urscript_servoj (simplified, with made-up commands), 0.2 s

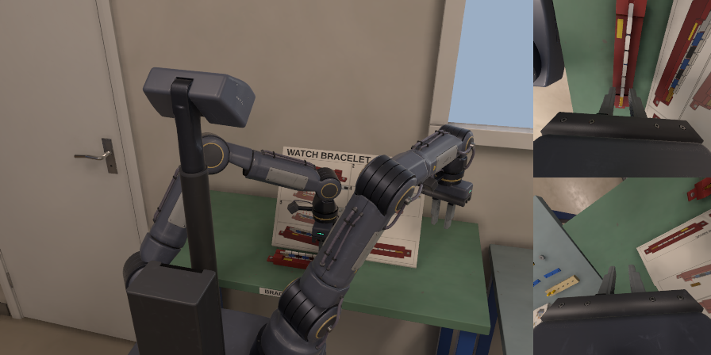R joints 32 8 7 77 -19 87 -1, 383 -473 180, 0 0 -100, 41 91 0, 23. L joints -50 51 8 79 -18 69 -24, 348 -180 47, 0 0 -100, 100 0 0, 23. Torso joints 483. Base. Camera -766 -379 887, 84 27 -47, 29 -96 -3
right: servoj([0.5519, 0.1330, 0.1210, 1.3409, -0.3309, 1.5142, -0.0209])
right: rq_move(202)
left: servoj([-0.8794, 0.8837, 0.1356, 1.3809, -0.3178, 1.2008, -0.4231])
left: rq_move(201)
set_torso([0.483])
set_base([0.000, 0.000, 0.0000])

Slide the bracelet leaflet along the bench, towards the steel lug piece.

right: servoj([0.5521, 0.1328, 0.1208, 1.3417, -0.3309, 1.5134, -0.0209])
left: servoj([-0.8827, 0.8723, 0.1395, 1.3586, -0.3131, 1.2358, -0.4275])
left: rq_move(166)
